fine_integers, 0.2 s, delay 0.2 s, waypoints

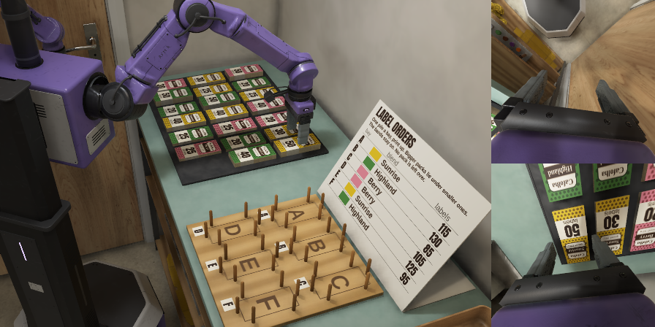R 334 -646 923, 0 -1 -100, 79 61 -1, 69. L 310 130 935, 0 0 -100, 26 97 0, 94. Base. Camera -955 -916 1831, 75 25 -62, 32 -95 0
33419,-64636,92305,-13861,-28175,117,6939,30991,12997,93471,-4050,-31129,13,9400,0,0,0

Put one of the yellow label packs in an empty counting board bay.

33679,-64775,90887,-13758,-28259,-23,6940,30992,13002,93497,-3989,-31128,-1,9400,80,1,-2
